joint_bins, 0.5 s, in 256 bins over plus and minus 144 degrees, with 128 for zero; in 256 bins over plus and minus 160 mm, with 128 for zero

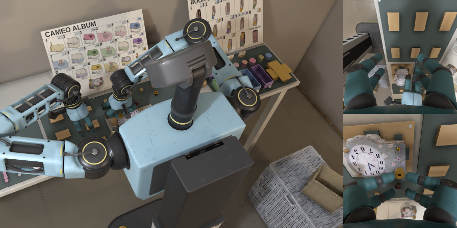R joints 104 4 -121 100 -90 59 -172, 402 31 55, 14 0 -99, 5 100 0, 17, tips 19 -16 109, 19 17 109, -19 17 109, -19 -16 109. L joints 104 70 -109 134 -86 73 62, 349 188 140, 0 -18 -98, 100 -1 0, 70, tips 19 43 131, 19 -43 131, -19 -43 131, -19 43 131. Torso joints 693. Base. Camera -371 351 1204, 48 -36 -80, -46 -88 12

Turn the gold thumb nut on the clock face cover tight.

128 128 128 128 128 129 131 18 128 131 127 128 124 127 128 125 127 128 131 128 128 128 128 128 128 128 128 159 128 128 128 128 128 128 128 128 128 128 128 128 128 128 128 128
